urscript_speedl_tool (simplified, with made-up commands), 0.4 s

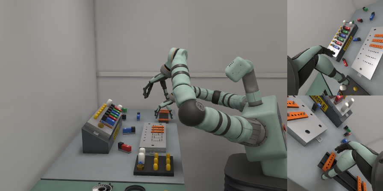R 123 513 1646, 0 100 0, -99 0 11, 81, tips 13 -8 104, 17 86 105, 3 86 105. L 57 283 1207, 0 100 0, 91 0 -42, 81, tips 13 10 103, 18 -89 104, 3 -90 105. Base. Camera 549, 0 22 97, 100 0 0

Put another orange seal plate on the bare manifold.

right: speedl(in_tool([-0.003, 0.001, 0.032, 0.00, 0.00, 0.00]), a=5)
right: rq_move(48)
right: set_thumb([0.000, 0.015, 0.001])
right: set_index([0.000, -0.014, 0.000])
right: set_middle([0.000, -0.019, 0.000])
left: speedl(in_tool([0.000, 0.000, 0.000, 0.00, 0.00, 0.00]), a=5)
left: rq_move(0)
left: set_thumb([0.000, 0.000, 0.000])
left: set_index([0.000, 0.000, 0.000])
left: set_middle([0.000, 0.000, 0.000])
set_base([0.000, 0.000, 0.000])
